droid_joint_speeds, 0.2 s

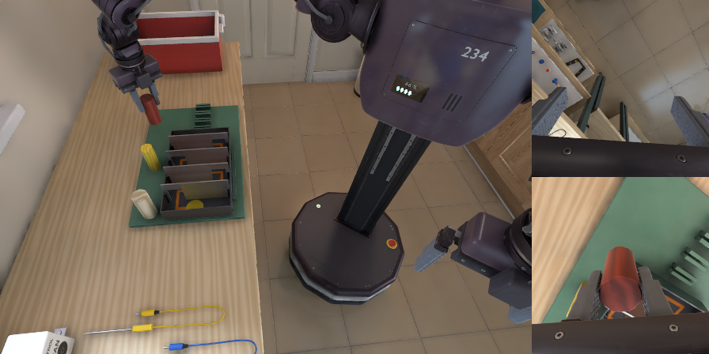R joints 6 116 -34 86 -64 27 7, 320 -642 972, 0 0 -100, -97 24 0, 37. L joints 139 32 -122 108 -76 38 159, 451 149 1107, 0 0 -100, 0 100 0, 110. Torso joints 727. Base. Camera 690 -22 1500, -50 -31 -80, -54 84 1

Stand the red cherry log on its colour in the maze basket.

[0.60, 0.15, -0.13, 0.68, -0.24, -0.18, 1.03, 0.75, 0.00, -0.01, 0.00, -0.01, 0.00, 0.00, 0.00, 0.00, 0.000, 0.000, 0.000, 0.00]
